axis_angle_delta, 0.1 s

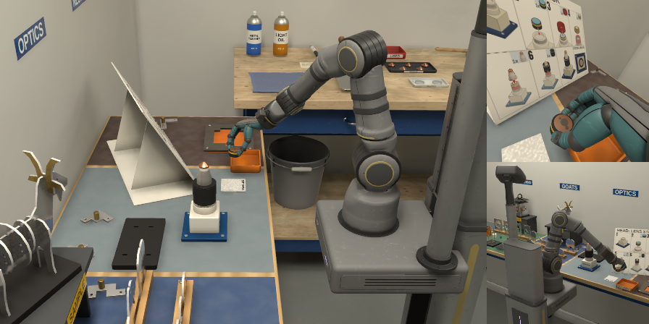R 389 -261 941, 38 30 -87, 62 -78 0, 26, tips 12 21 104, 17 59 105, 3 60 105. Base. Camera 398 1151 1648, -2 -88 -47, -100 2 1

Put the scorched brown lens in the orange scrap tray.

position: -2.8 -7.2 -1.6; rotation: -0.01 0.03 -1.00 16.5; gripper: 1.1; thumb: 0.1 1.4 -0.3; index: 0.0 -1.0 -0.3; middle: 0.0 -0.4 -0.1
base: 0.0 0.0 0.0
